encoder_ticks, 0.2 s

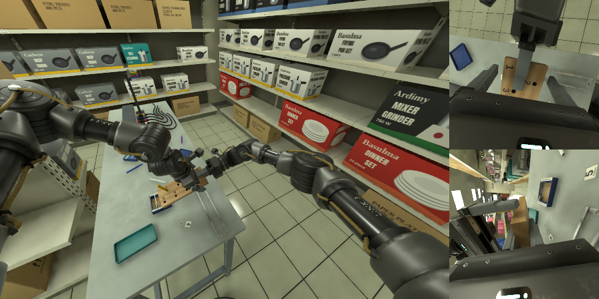R joints 75 2 -94 50 -35 57 -66, 551 132 993, -41 87 -27, 40 -10 -91, 20. L joints 107 26 -118 120 -49 -24 113, 545 118 1003, 46 -25 -85, -83 -47 -31, 102. Torso joints 779. Base. Camera 136 1 1486, 78 1 -63, 1 -100 0
2900,2073,984,2616,1646,2695,1300,20,3266,2343,700,3409,1489,1773,3339,102,779,0,0,2048

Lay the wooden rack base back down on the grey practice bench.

2899,2075,986,2618,1647,2696,1301,0,3265,2342,700,3413,1489,1764,3340,62,779,0,0,2048
